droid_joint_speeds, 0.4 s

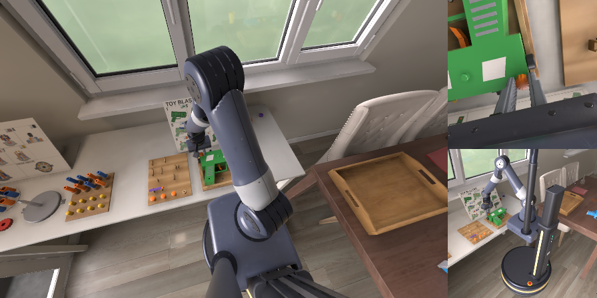R joints -24 45 101 0 34 -160, 428 164 826, 1 0 -100, -7 100 0, 21. Torso joints 507. Base. Head -13 58. Camera 8 138 1519, 52 -12 -85, -23 -97 0

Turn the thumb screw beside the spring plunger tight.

[0.00, 0.00, 0.00, 0.00, 0.00, 1.37, 0.89, 0.000, 0.000, 0.000, 0.000, 0.00, 0.00]
